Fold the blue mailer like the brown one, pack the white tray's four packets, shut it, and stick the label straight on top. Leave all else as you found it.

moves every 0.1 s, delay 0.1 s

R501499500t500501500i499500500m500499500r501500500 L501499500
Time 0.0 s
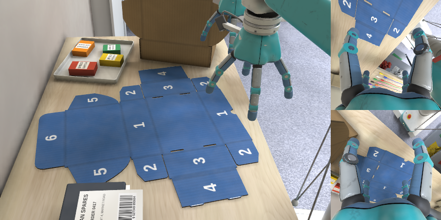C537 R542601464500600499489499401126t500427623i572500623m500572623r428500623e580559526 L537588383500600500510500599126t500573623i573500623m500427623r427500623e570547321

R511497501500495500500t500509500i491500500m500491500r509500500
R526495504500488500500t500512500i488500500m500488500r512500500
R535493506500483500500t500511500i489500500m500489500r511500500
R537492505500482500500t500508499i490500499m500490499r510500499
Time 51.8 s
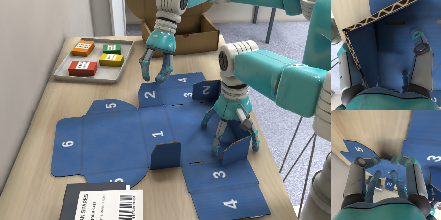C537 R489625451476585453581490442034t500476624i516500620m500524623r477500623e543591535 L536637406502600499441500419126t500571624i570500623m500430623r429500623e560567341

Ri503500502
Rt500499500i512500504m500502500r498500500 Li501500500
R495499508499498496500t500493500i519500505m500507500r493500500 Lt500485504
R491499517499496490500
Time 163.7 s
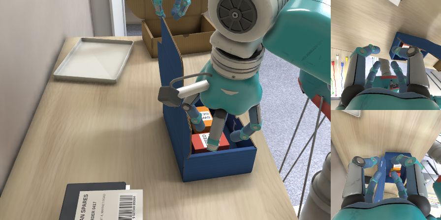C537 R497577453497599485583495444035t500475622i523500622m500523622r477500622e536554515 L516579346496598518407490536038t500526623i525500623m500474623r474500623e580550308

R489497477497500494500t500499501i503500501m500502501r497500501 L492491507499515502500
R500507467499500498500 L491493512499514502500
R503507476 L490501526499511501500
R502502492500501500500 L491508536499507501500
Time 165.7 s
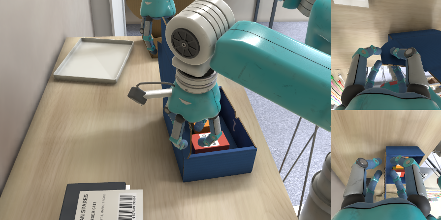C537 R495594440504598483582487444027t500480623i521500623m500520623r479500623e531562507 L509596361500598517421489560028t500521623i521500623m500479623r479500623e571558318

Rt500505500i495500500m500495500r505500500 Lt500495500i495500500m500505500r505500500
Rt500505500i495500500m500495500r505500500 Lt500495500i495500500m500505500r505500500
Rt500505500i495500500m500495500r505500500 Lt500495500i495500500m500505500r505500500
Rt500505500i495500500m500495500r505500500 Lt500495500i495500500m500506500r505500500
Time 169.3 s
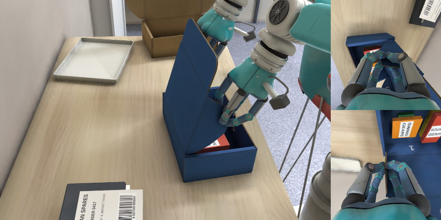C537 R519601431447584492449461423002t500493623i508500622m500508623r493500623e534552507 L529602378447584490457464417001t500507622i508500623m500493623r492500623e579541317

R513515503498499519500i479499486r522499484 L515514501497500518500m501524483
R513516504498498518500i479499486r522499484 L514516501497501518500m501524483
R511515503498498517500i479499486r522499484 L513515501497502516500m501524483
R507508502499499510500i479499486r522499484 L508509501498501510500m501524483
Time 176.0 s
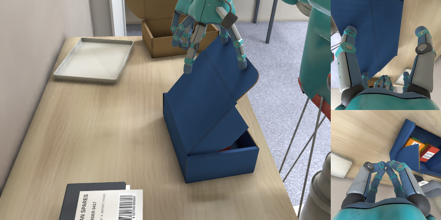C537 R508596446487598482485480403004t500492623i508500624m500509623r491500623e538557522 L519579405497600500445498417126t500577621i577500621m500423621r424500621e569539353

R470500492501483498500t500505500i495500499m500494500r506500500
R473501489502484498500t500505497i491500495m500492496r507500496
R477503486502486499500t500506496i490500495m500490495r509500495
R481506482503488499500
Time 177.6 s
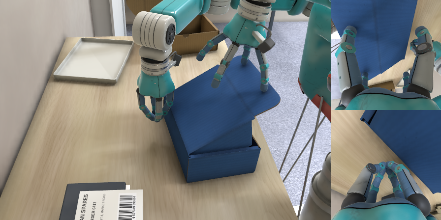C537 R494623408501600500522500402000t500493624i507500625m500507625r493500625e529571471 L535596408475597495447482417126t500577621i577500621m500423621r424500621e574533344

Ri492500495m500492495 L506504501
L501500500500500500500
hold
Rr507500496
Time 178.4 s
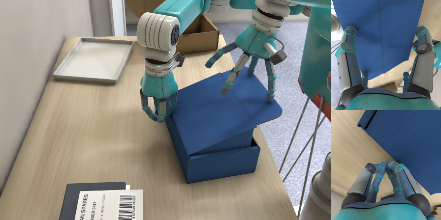C537 R495623408500600500522500402000t500493624i507500624m500507624r493500624e529571472 L538600409471595494448479417126t500577621i577500621m500424621r424500621e574533345

L510528503499500509500
L510529502498500509500
L509528502498500510500i499500500
L509528502498500511500
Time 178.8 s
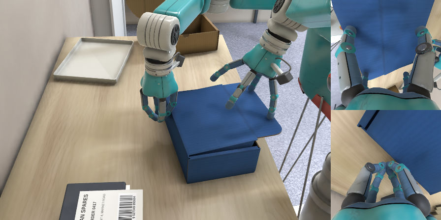C537 R495623408500600500522500402001t500493623i507500624m500507624r493500624e529571472 L541613410458590491451469418126t500577621i577500621m500424621r424500621e573534350

L506523501498500511500
L503519501498500510500e494510516
L501517500497501510500i498500501e476543497
L498515499498500512500e466570484
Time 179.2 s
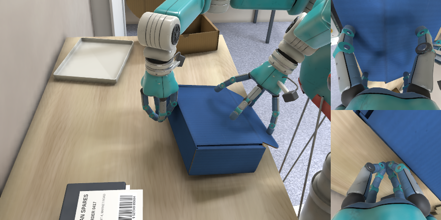C537 R495623408500600500522500402001t500493623i507500624m500507624r493500624e529571472 L543622410445583488456459420126t500577621i579500620m500423620r424500621e568542354

Rr506500496 L493515498499499517500i497500502e471577488
Ri494500496 L494512499498499517500i497500502m500501501e482563497
Rm500494496 L497507499e492536500
L497504498499499503500t500498501i496500502
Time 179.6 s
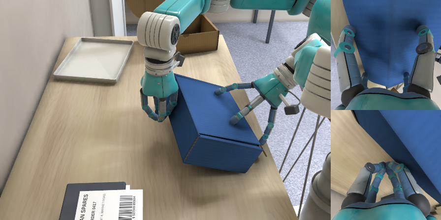C537 R495623408500600500522500402001t500493623i507500624m500507624r493500624e529571472 L541626410430570486465450421126t500579620i579500620m500422620r422500620e559566352

Lt500497502r502500501
Rt500504498i494500497 Li495500502m500502502
Rr506500497 Lt500496502r503500501
L498503499m500503502
Rt500503497 L500504499i495500502
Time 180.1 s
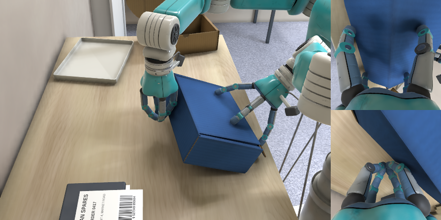C537 R495623408500600500522500402001t500493623i507500624m500507623r493500623e529571472 L541626410429569486466449421126t500579620i578500620m500422621r422500620e559566352

L501504499t500495502m500504501
Ri495500497 Lr504500502
Rm500494497 Lt500494503i496500502
Lt500493503r505500502
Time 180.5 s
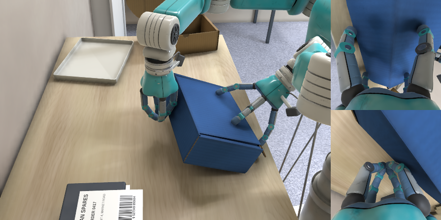C537 R495623408500600500522500402002t500492622i507500624m500507623r493500623e529571472 L542627410429569486466449421126t500579620i576500621m500423621r421500620e559567353

Lt500494503m500506503r506500503
L499503499t500490504i489500504m500513505r513500505e499508498
L501504499t500486505i482500505m500519506r519500506e498511496
Rm500495497 L502504499t500487505i485500505m500516505r517500506e498510496
Lt500490504i491500503m500509503r513500505
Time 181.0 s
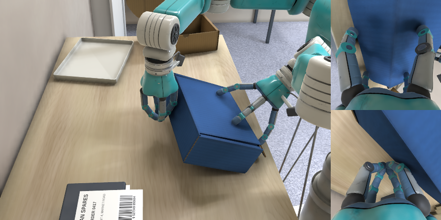C537 R495623408500600500522500402002t500492622i507500623m500507623r493500623e529571472 L543627410429569486466449421126t500577621i570500623m500430624r425500621e559569353

Lt500494502i498500501m500502500r508500503
Lt500496502i501500500m500499500r505500503
Lt500497501i503500499m500497499r503500501
L499504498t500498501i504500499m500496499r502500501
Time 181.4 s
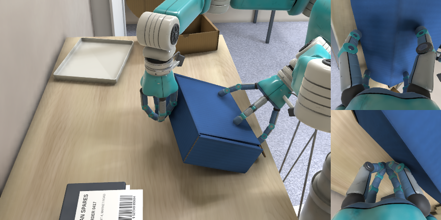C537 R495623408500600500522500402002t500492622i507500623m500508623r493500623e529571472 L543627410429569486466449421126t500577621i570500624m500430624r425500621e559569353

L500505499i505500499m500496499r502500501
Rt500503498i496500497 L501505499t500498501i504500499m500496499r502500501e499511499
Li502500499m500498499r502500501e499508497
Lt500492503i495500501m500507501r507500503
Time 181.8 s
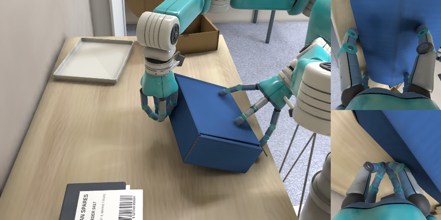C537 R494623408500600500522500402002t500492622i507500623m500508623r493500623e529571472 L544627411429569486466449421126t500579620i575500622m500424622r422500620e559571353

Lt500491504
Rm500495497 Li495500502
L500503498
L502504499e499508498
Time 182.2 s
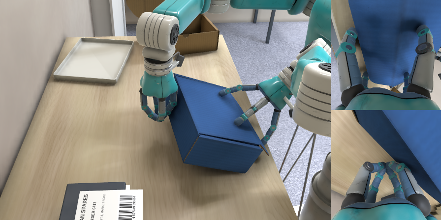C537 R494623408500600500522500402002t500492622i507500623m500508623r493500623e529571472 L544628411429569486466448421126t500579620i574500622m500426621r422500620e559571353

L502504499e499510498
Lm500505502
hold
hold
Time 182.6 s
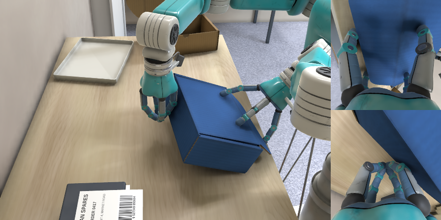C537 R494623408500600500522500402002t500492622i507500623m500508623r493500623e529571472 L545628411429568485466448421126t500579620i572500623m500428622r422500620e558573353

R495499498
R488500497
R485499497 L498501498501500495500t500499500i504500498m500495499r501500500
R487498497m500496497 L497499498502500492500
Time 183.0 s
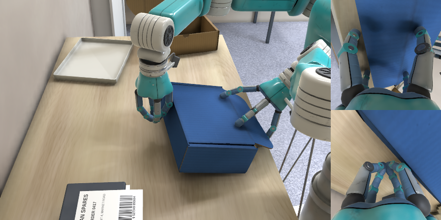C537 R489623407500600500522500402002t500492622i507500623m500508623r493500623e530572468 L544629410431571486464450421126t500576621i572500623m500428623r425500622e558573352

R492498498 L496497498502500489500
L493496498502500487500
Rt500498500i501500500m500502500r501500500 L492496498502500485500t500499501r501500501
Ri501500501m500502501 L492497498502500485500i501500500
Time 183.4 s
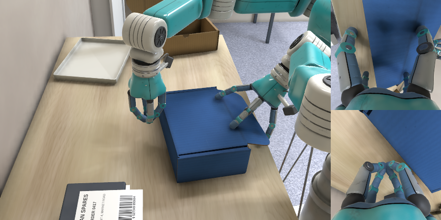C537 R488623406500600500522500402003t500492622i507500623m500508622r493500623e531572465 L542627410444582488457459420126t500578620i575500621m500425622r423500620e559573346

L493498498502500487500
Rt500499500i499500500 L493500498502500488500
Ri498500500m500499500r503500500 L494501498502500490500
Rt500496500i500500499m500502499r501500499 L495502498501499493500
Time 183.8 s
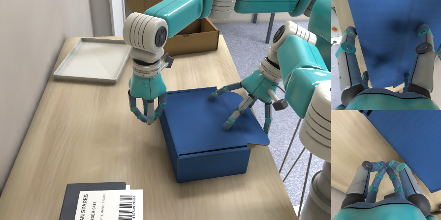C537 R488623406500600500522500402007t500490622i508500624m500510623r493500624e531572465 L540626410457590491451469419126t500580619i576500621m500425622r421500620e559574343

Rt500503497i491500494m500492494r510500493 L497503498500499495500
Rt500510493i482500487m500483488r518500486
Rt500515491i478500484m500478485r522500483
Rt500510494i483500488m500483489r517500488
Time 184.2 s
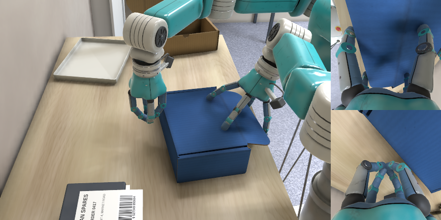C537 R488623406500600500522500402003t500492620i505500621m500508621r496500621e531572465 L540626410459591491451470418126t500580620i576500621m500425622r420500619e559574343

Rt500502500i493500496m500494497r508500496
Rt500498501i499500499m500500501r501500499
Rt500498501m500499500
R499500500m500499499
Ri498500499
Rt500503499i494500497m500494497r507500497
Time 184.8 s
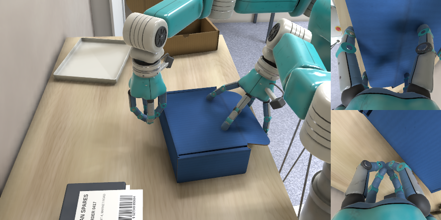C537 R488623406500600500522500402007t500489621i506500622m500510622r495500622e531572465 L540626410459591491451470418126t500580620i576500621m500425622r420500619e559574343

Rt500509495i486500491m500485491r515500490
Rt500514492i479500485m500479486r521500485
Rt500506496i489500493m500489493r512500492
Rt500498501i499500500m500500499r501500499
Rm500501500
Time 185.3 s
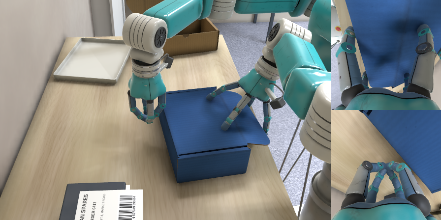C537 R488623406500600500522500402003t500492620i505500621m500508621r496500621e531572465 L540626410459591491451470418126t500580620i576500621m500425622r420500619e559574343

Rr502500499
Rm500498499
Rt500503498i494500496m500494497r506500496
Rt500510494i486500490m500485491r515500490
Ri485500490m500484491r516500490
Rt500502499i495500497m500495497r506500497
Rt500499501i499500500m500500501r502500500
Rt500499501i499500500m500499500
Rm500499500r502500499
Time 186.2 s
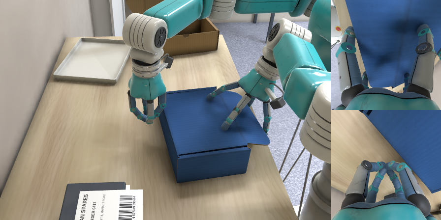C537 R488623406500600500522500402007t500489622i506500622m500510622r495500622e531572465 L540626410459591491451470418126t500580620i576500621m500425622r420500619e559574343

Rm500498499
hold
Rt500507497i489500494m500489494r511500493
Rt500513493i481500487m500481488r519500487
Rt500511493i483500488m500483488r518500487
Rt500503498i493500496m500493496r508500495
Rt500498500i499500499m500501500r502500499
hold
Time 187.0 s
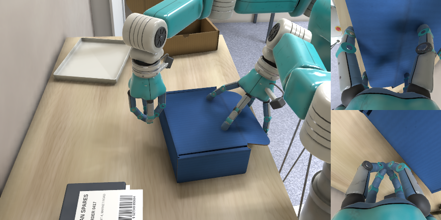C537 R488623406500600500522500402006t500490621i506500622m500510621r495500622e531572465 L540626410459591491451470418126t500580620i576500621m500425622r420500619e559574343

Rm500499499r502500499
Rt500501500i498500499m500498499
Rt500504499i494500497m500494497r506500497
Rt500510495i485500491m500485491r515500490
Rt500514491i479500485m500479486r521500484
Rt500506496i489500493m500489494r512500492
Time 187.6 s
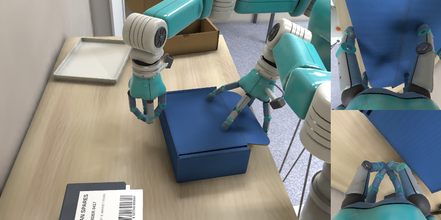C537 R488623406500600500522500402006t500490621i506500622m500509622r495500622e531572465 L540626410459591491451470418126t500580620i576500621m500425622r420500619e559574343

Rt500499501i499500500m500500501r502500500
Rt500498501
Rr502500499
Rm500498498
Rt500503498i495500497m500495497r506500496
Rt500509495i486500491m500487491r514500490
Rt500511493i483500488m500484489r517500488
Rt500503498i493500496m500494497r507500496
Rt500499501i499500500m500500501r501500500
hold
Rr502500499
Rm500498499
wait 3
Rr503500498
Ri497500498
Rm500497498
Rm500497499
Ri497500499
hold
Rr504500499
hold
R501496500499501504500
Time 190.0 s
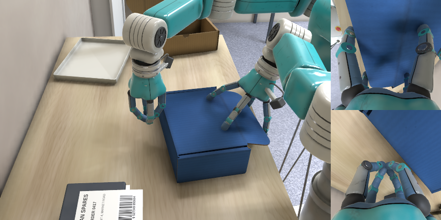C537 R488623406500600500522500402007t500490622i506500622m500510622r494500622e531572465 L540626410459591491451470418126t500580620i576500621m500425622r420500619e559574343

R505492502498501511500r504500498e495486525
R507489504497502515500
R508488504497502516500
R507493502497501513500i496500498 L500501498501501497500
